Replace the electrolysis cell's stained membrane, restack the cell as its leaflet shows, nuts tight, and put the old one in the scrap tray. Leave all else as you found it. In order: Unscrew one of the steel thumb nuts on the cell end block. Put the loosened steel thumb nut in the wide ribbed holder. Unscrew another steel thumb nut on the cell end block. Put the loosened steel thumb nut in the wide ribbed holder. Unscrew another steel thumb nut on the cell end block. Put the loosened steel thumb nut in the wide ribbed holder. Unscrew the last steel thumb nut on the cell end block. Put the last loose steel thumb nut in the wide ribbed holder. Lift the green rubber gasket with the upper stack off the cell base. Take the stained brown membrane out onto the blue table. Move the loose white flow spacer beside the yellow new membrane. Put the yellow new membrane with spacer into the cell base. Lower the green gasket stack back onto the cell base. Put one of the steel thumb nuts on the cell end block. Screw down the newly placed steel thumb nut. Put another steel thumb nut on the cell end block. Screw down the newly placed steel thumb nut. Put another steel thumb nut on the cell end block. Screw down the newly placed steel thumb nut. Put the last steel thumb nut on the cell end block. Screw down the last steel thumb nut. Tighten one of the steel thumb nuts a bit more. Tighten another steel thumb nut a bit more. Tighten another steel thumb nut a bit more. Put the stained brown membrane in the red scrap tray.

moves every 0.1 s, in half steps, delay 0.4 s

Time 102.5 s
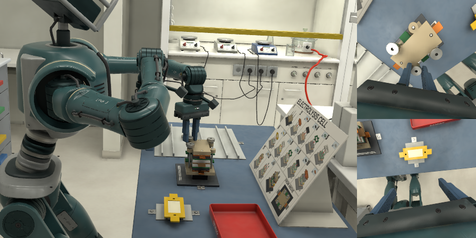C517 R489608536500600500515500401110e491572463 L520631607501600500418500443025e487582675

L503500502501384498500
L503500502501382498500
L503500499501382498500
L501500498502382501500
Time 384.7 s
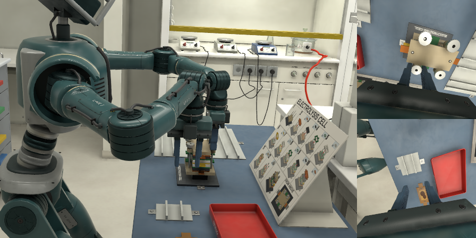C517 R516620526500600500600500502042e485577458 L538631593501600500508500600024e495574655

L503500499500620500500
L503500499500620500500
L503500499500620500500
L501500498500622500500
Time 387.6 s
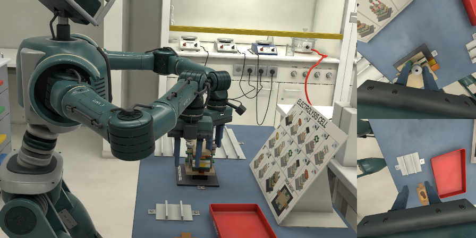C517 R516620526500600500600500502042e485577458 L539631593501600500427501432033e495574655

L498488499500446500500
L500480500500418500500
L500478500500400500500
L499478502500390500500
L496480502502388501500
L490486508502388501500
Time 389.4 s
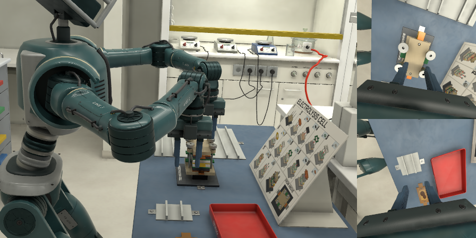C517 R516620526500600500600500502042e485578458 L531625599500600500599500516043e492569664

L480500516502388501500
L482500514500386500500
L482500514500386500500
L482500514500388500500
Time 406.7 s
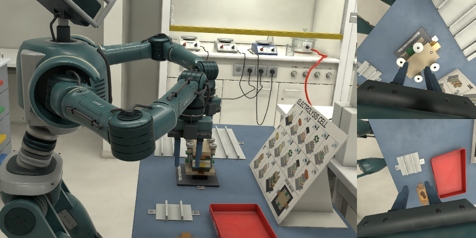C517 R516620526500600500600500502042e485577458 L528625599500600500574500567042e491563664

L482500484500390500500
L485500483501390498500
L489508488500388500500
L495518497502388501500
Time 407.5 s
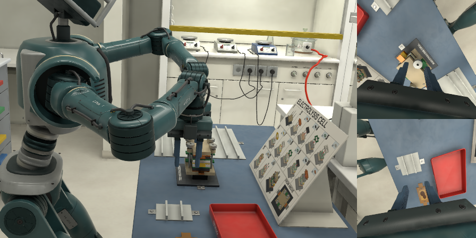C517 R516620526500600500600500502042e485577458 L521625592501600499431501572042e491557661

L500508500500464500500
hold
hold
hold
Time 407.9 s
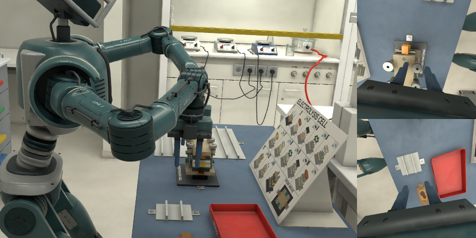C517 R516620526500600500600500502042e485577458 L520630592501600500400501508042e492556660

L500500500500500500460
L500500500500500500460
L500500500500500500462
hold
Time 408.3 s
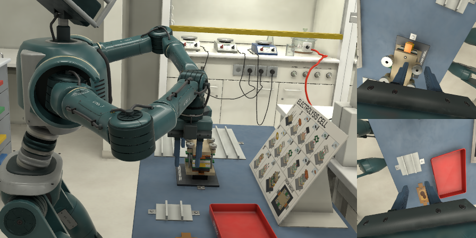C517 R516620526500600500600500502042e485577458 L520631592501600500400501492042e492556659

hold
hold
L504500500498526499500
L504500500498572499500
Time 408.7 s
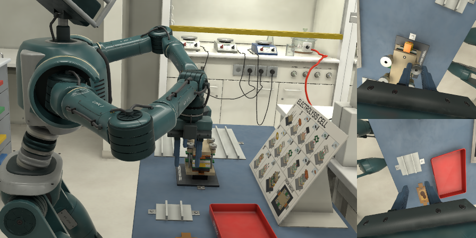C517 R516620526500600500600500502042e485577458 L520631592501600500400501492025e492556659

L504500500500604500500
L504500500500616500500
L504500500500620500500
L506500502500620500500
L507500500498620499500
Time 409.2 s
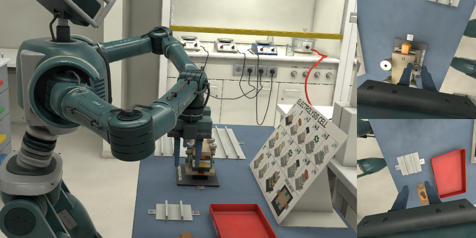C517 R516620526500600500600500502042e485577458 L520631592501600500401501514025e492557660

L507500500498620499500
L507502500499620497500e501508503
L508502498499618497500
L507502497498618499500
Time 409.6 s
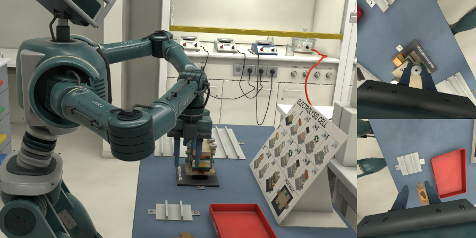C517 R516620526500600500600500502042e485577458 L520631593500600500444500583025e492560661

L504502498498620499500
L500502500498622499500
L500500500500622500500
L502500501500620500500e500502500
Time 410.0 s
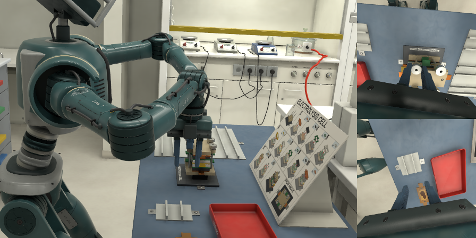C517 R516620526500600500600500502042e485577458 L520631593500600500524500597025e492562661

L502500501500622500500
L502500504500620500500
L502500504501620498500
L503500502501620498500
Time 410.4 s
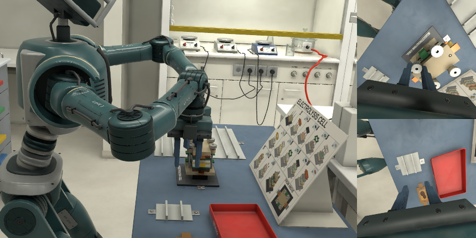C517 R516620526500600500600500502042e485577458 L520631592501600500589500546026e493565662

L504500500500620500500
L504500498500622500500e501502498
L504500498498620499500
L504500498498620499500
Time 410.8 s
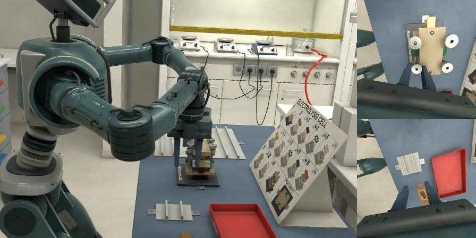C517 R516620526500600500600500502042e485577458 L520631593500600500593500464025e493566662

L502500497500620500500
L501500498500620500500
L499500497500622500500
L498500499500596500500
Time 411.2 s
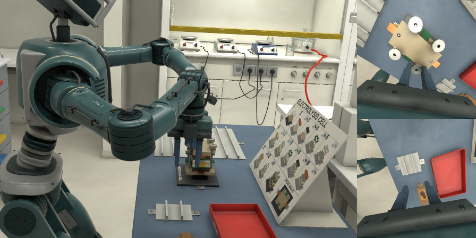C517 R516620526500600500600500502042e485577458 L520631593501600500535500406026e493567662

L500500500500550500500
hold
hold
L500500500500502500500
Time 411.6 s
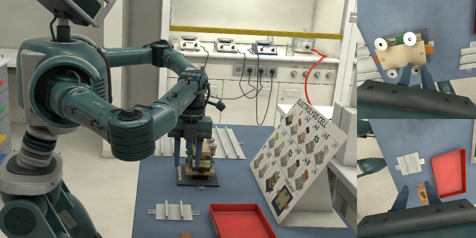C517 R516620526500600500600500502042e485577458 L521631592501600500453501412025e493569662

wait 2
L500500500500544500500e499494502
L500500500500578500500
L500500500500562500500
L502502501500526500500
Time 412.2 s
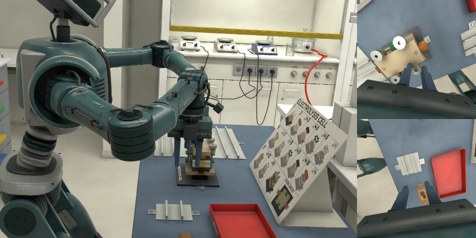C517 R516620526500600500600500502042e485577458 L520631592501600500435501424025e493569662

hold
hold
L501502503500502500514
L501502503500502500508
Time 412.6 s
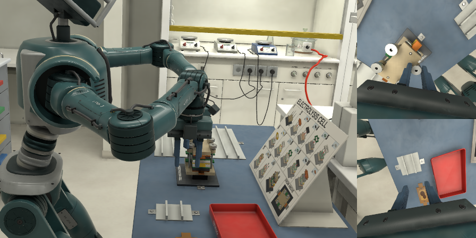C517 R516620526500600500600500502042e485577458 L520631592501600500413501450025e493569662

hold
hold
hold
hold
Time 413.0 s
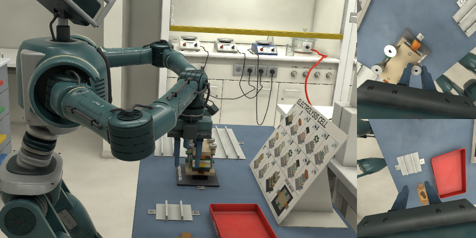C517 R516620526500600500600500502042e485577458 L520631592501600500412501453025e493569662

R500500500500500500538 L500474500500500500510
L497452508500496500500
L492442535500480500500
R499502497 L486448567500464500500
R501512484 L484456589500450500500
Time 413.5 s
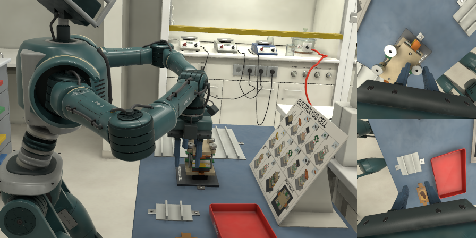C517 R516620526500600500600500502042e485577458 L520631593501600500412501453033e493569663

R501526468 L480468599500444500500
R501542449 L478474602502444501500e440484580
R502550437500498500500 L480474603501444503500e436486575
R502554430 L481474601501444503500e432490571
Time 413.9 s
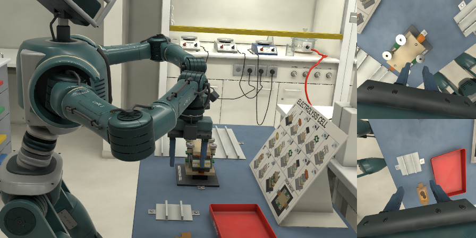C517 R516620525500600500600500502071e485577458 L519621600501600500418501442033e489564669

R503556428 L481474601500442500500e429496564
R502556430 L478474602500444500500e425498559
R503554431501500498500 L480474599500446500500e429498550
R503554431 L484480582502456501500
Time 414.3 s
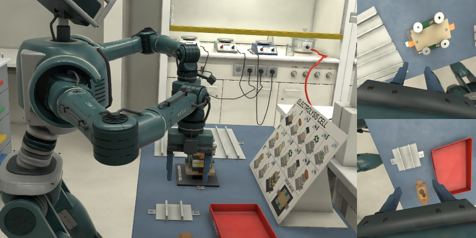C517 R517628516500600500600500503080e476578453 L515615620501600500448500415043e477561686

R502552433 L489484559502466501500
R503544443500498500500 L494492532501482503500
R502534456
R501518477 L499500502500500500500
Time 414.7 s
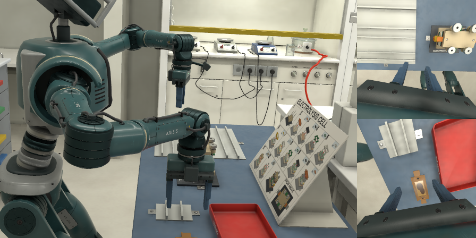C517 R517640501500600500600500503080e464577448 L511609642501600500486500401043e461560699

R500506493
L500500500
hold
hold
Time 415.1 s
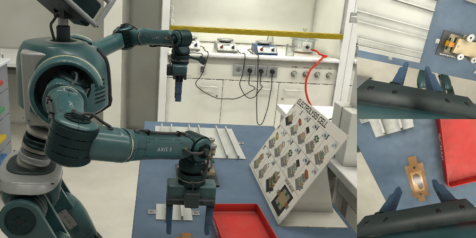C517 R518649489500600500600500504080e458576446 L509607650500600500502500400043e455560702

hold
hold
hold
hold
R502500501
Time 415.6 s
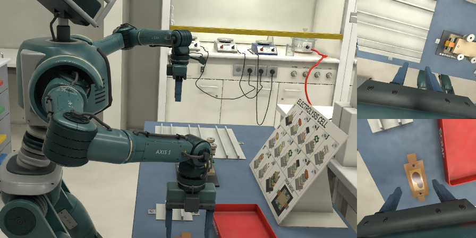C517 R517650488500600500600500504080e458576446 L509607650501600500502500400043e455560702

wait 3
R502514501
R504528500
R503536499500502500500
R503534499
R502530501
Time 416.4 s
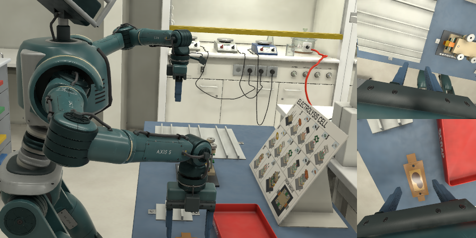C517 R518650488500600500600500504080e458576446 L509607650501600500502500400043e455560702

R500526500
R500516500
hold
hold
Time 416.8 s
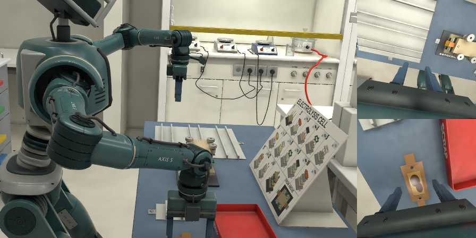C517 R518656488500600500600500503080e460578446 L509607650501600500502500400043e455560702

hold
hold
R500500500500500500460
R500500500500500500460
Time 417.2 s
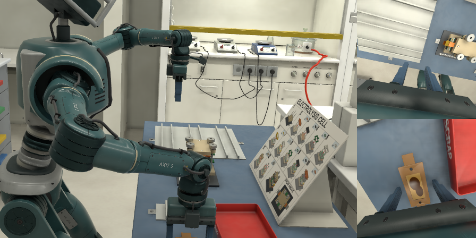C517 R518660488500600500600500503080e461579447 L509607650501600500502500400043e455560702

R500500500500500500460
R500500500500500500460
R500500500500500500460
R500500500500500500490
R500488500500500500490
R500464500500500500490
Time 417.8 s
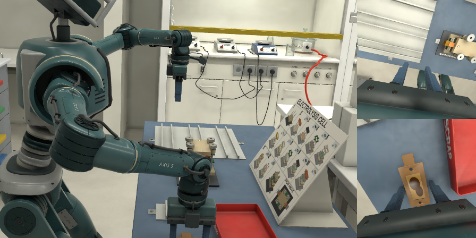C517 R518660488500600500600500503059e461579447 L509607650501600500502500400043e455560702

R507442504
R519432512500498500500
R540444527
R567466544500496500500
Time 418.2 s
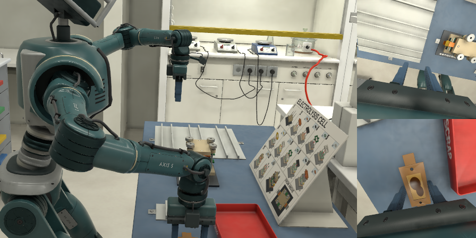C517 R518659488500600500600500503055e461579447 L509607650501600500502500400043e455560702

R584486558500496500500
R593496563500494500500e598524550
R593500563
R594500561498496499500
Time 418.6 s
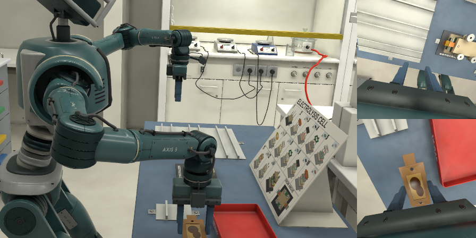C517 R522647491500600500600500504055e463578447 L509607650501600500502500400043e455560702

R580506553498496499500
R558516539501496498500
R531520522
R512512507
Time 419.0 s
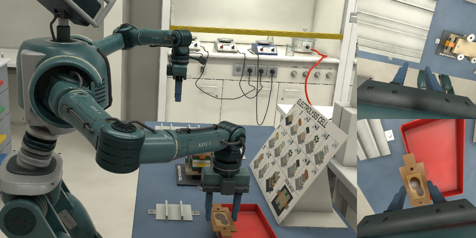C517 R541645504499600500600501507055e482583457 L509607650501600500502500400043e455561702

hold
hold
R500500500
hold
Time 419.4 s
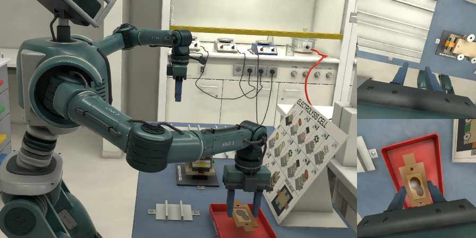C517 R553648512499600500600501510055e493587467 L509607650501600500502500400043e455561702

hold
R499518497
R502534494
R503542495
R502538497498500499500
R501532498
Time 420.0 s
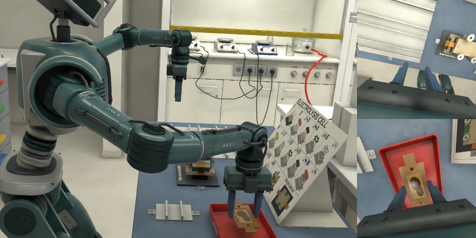C517 R554648513500600500600500510055e494587467 L509607650501600500502500400043e455561702

R501522498
R500512500
hold
hold
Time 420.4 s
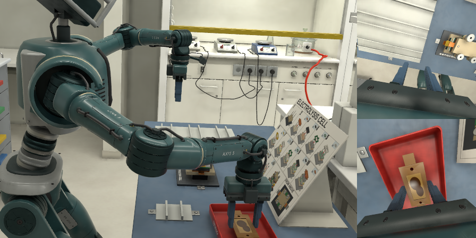C517 R554656512500600500600500510055e493589468 L509607650501600500502500400043e455561702

hold
R500500500500500500520
hold
hold
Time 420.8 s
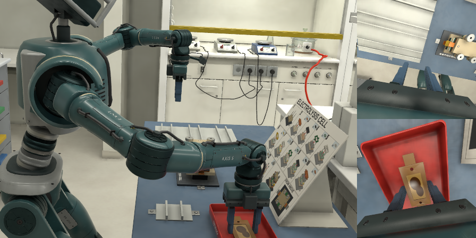C517 R554659511500600500600500510055e494591468 L509607650501600500502500400043e455561702

hold
hold
hold
R500486500
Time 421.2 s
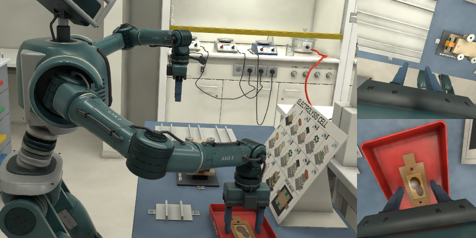C517 R554659512500600500600500510074e494591468 L509607650501600500502500400043e455561702

R500462500
R498436499e502474494
R496420500e497466489
R484412499e492466486
R465410499e482468477
R447412497
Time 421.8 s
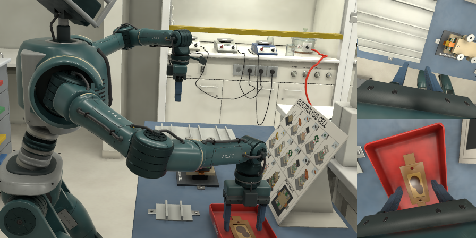C517 R554655511500600500600500510075e493589468 L509607650501600500502500400043e455561702

R436416497
R437426498
R449444499
R468466499
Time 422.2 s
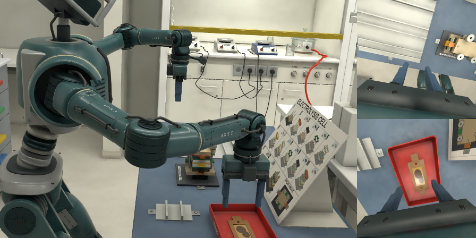C517 R550638511501600500600499510075e491582464 L509607650501600500502500400043e455560702

R486484500501500503500
R496496500
hold
hold
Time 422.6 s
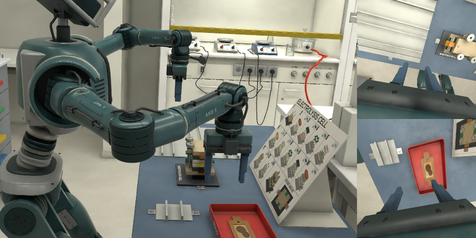C517 R538622511501600500600499510075e485578458 L509607650501600500502500400043e455561702

hold
hold
hold
hold
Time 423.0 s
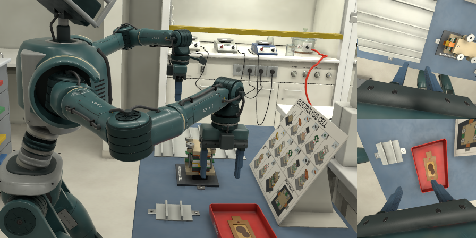C517 R536620511500600500600500510075e484577458 L509607650501600500502500400043e455561702

hold
hold
hold
hold
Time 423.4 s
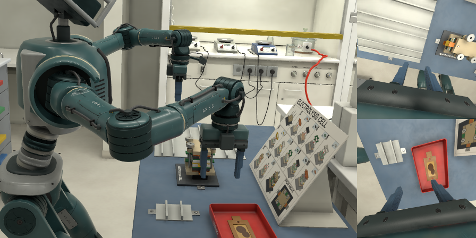C517 R536620511500600500600500510075e484577458 L509607650501600500502500400043e455561702

hold
hold
hold
hold
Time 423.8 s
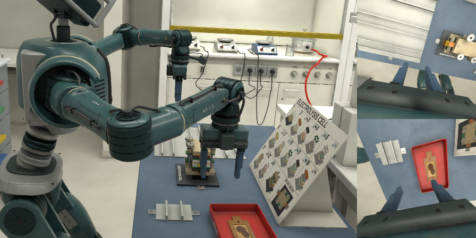C517 R536620511500600500600500510075e484577458 L509607650501600500502500400043e455561702

done
